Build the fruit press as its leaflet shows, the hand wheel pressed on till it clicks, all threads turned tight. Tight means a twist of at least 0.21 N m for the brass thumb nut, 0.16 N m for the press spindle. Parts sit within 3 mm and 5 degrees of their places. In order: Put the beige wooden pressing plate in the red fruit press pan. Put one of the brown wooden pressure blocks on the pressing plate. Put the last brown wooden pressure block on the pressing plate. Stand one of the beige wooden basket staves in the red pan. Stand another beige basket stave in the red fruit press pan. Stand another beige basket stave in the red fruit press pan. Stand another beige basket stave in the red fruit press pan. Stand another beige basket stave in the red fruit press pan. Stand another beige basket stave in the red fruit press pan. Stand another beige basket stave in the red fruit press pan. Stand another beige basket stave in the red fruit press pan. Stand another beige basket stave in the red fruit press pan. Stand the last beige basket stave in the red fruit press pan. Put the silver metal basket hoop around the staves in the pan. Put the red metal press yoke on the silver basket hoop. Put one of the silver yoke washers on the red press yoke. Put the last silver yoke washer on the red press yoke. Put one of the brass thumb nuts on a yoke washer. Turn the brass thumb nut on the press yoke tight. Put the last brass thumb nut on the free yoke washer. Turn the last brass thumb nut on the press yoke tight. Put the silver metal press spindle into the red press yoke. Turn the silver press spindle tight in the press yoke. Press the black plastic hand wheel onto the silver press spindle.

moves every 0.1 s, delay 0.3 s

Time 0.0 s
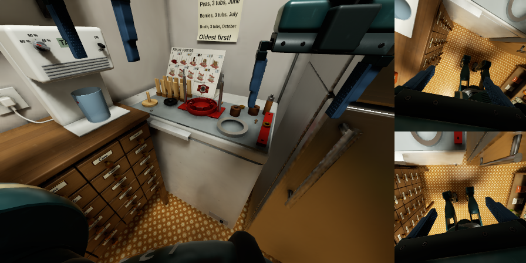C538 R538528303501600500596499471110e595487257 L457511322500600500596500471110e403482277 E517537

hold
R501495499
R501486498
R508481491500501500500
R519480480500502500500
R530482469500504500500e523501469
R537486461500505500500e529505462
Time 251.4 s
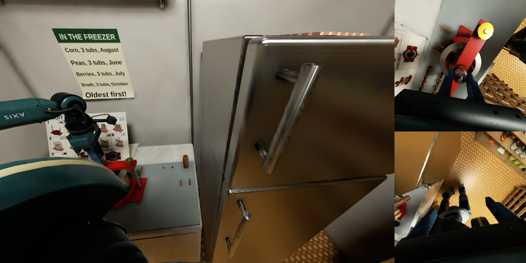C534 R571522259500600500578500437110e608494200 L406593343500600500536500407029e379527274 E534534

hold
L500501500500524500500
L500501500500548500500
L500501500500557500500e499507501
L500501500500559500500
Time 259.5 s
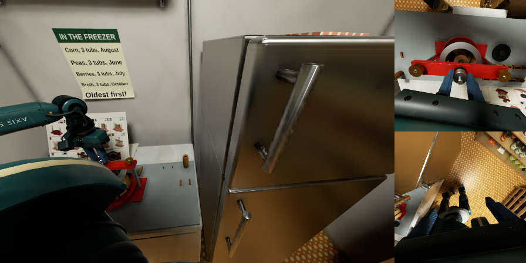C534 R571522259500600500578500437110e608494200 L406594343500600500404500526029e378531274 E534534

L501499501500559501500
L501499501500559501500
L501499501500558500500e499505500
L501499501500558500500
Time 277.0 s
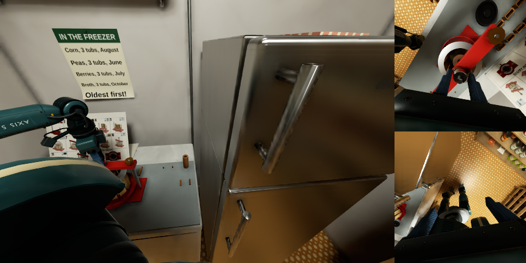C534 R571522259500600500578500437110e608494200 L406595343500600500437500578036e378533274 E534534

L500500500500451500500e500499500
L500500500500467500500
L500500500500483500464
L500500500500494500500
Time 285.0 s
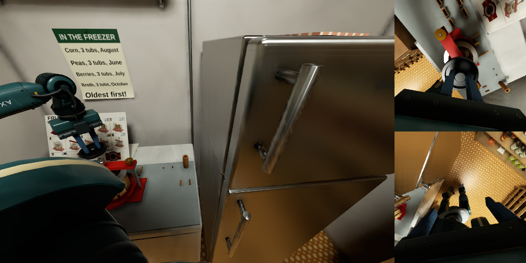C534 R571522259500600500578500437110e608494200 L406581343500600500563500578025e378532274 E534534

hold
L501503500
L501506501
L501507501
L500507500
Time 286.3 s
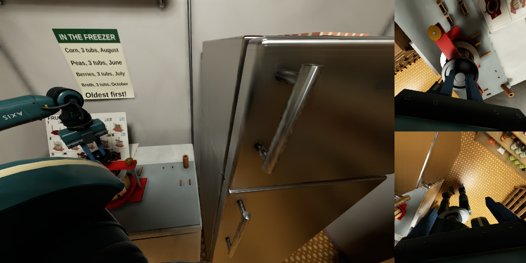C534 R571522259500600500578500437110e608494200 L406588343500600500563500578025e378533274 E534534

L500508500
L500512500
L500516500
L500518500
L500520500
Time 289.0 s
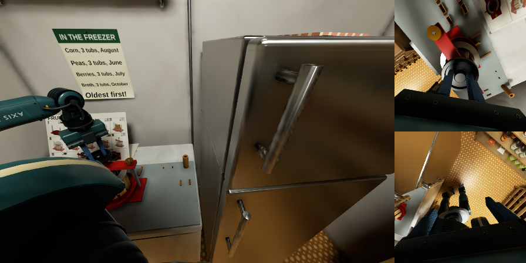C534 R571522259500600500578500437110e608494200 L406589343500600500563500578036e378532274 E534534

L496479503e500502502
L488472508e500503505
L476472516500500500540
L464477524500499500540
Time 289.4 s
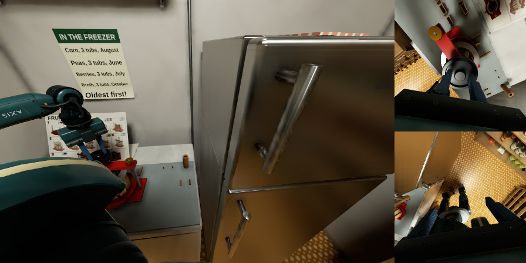C534 R571522259500600500578500437110e608494200 L406586343500600499563500578036e378532274 E534534

L457481529500499500540
L455482530500500500540e505493522
L459486528500500501540e507491523
L466493523501500501537e507491521
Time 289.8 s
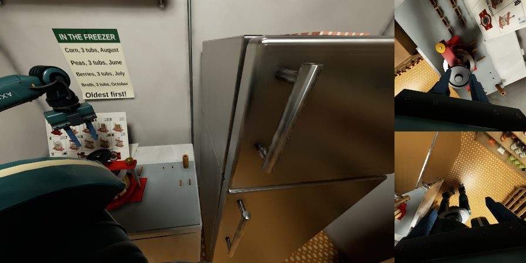C534 R571522259500600500578500437110e608494200 L393573351501600499562500578050e379532281 E534534

L476502516501500501500e505493513
L487510509e502497506
L495512503
L498507501
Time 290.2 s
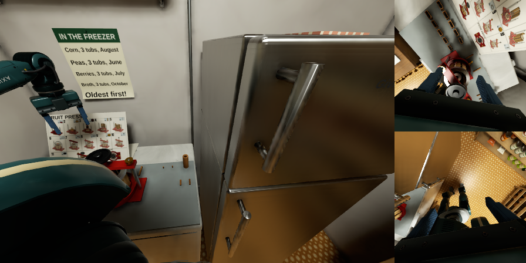C534 R571522259500600500578500437110e608494200 L377568362501600499563500578086e381528290 E534534

hold
L500500500
hold
hold
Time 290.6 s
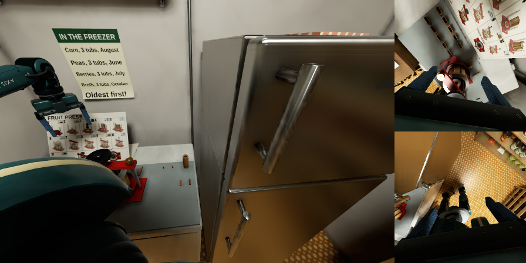C534 R571522259500600500578500437110e608494200 L375572363500600500563500578100e381529290 E534534

hold
L500501500
hold
hold
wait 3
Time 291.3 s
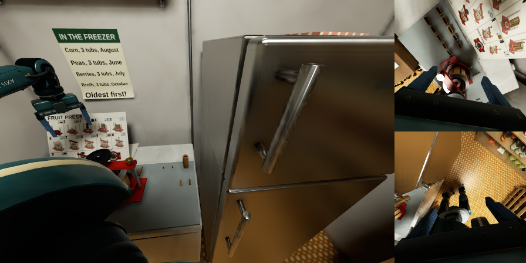C534 R571522259500600500578500437110e608494200 L375572364500600500562500578100e381529290 E534534

hold
hold
hold
hold
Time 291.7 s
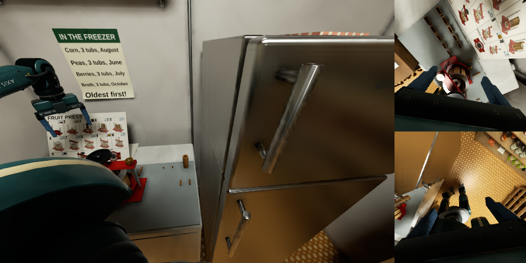C534 R571522259500600500578500437110e608494200 L375572364500600500562500578100e381529290 E534534

hold
hold
hold
hold
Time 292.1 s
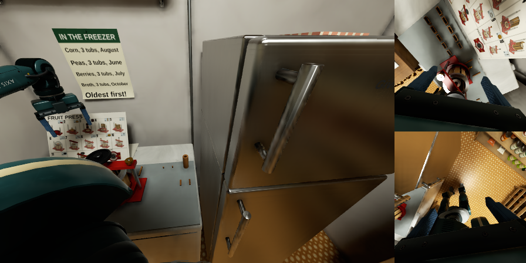C534 R571522259500600500578500437110e608494200 L375572364500600500562500578100e381529290 E534534

done
